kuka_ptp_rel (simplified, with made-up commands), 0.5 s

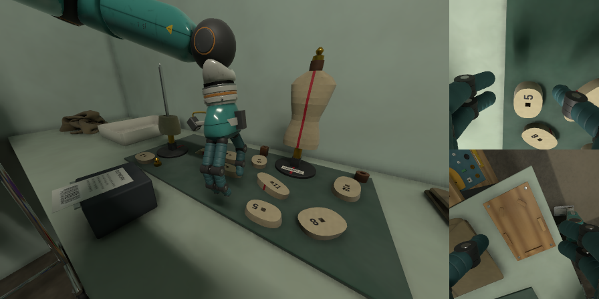R joints 109 105 -83 114 -69 95 38, 364 -398 1092, 0 0 -100, -100 8 0, 72, tips 0 -46 146, 12 44 146, -12 44 146. L joints 70 90 -74 132 -93 62 78, 337 266 878, 3 -18 -98, 94 34 -3, 59, tips 0 38 145, 12 -38 146, -12 -38 147. Torso joints 471. Base. Head 52 24. Camera 165 73 1056, 57 72 -40, 78 -62 0

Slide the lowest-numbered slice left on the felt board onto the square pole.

R: PTP_REL {A1 0.05, A2 -0.03, A3 0.03, A4 -0.01, A5 0.01, A6 0.04, A7 0.04}
R: GRIP(72.7)
L: PTP_REL {A1 1.55, A2 -9.12, A3 0.23, A4 -3.39, A5 -3.72, A6 3.35, A7 6.49}
L: GRIP(58.2)
